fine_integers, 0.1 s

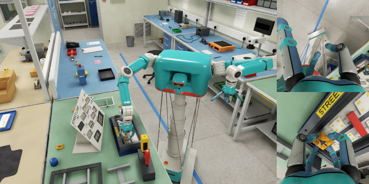R 598 -253 76, 10 -3 -99, -60 80 -9, 36, tips 0 -25 123, 25 0 123, 0 25 123, -24 0 123. L 301 340 311, -1 0 -100, 94 34 -1, 22, tips 0 18 123, 95 0 110, 0 -18 124, -96 0 108. Base. Camera 1510 199 1071, -79 -31 -53, -35 94 -3
59758,-25332,7608,-9655,29007,-979,3619,0,-2461,12315,2514,0,12316,0,2499,12281,-2430,0,12322,30114,33966,31058,-17976,-25654,118,2206,0,1752,12332,9472,0,10994,0,-1794,12358,-9645,0,10834,0,0,0

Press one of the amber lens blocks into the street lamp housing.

59745,-25227,6360,-9879,28846,-1004,2160,0,-2004,12174,1773,0,12095,0,1865,12066,-1695,0,12109,30081,33973,31063,-17975,-25656,117,2236,0,1684,12325,9679,0,10789,0,-1801,12370,-9587,0,10885,21,0,0
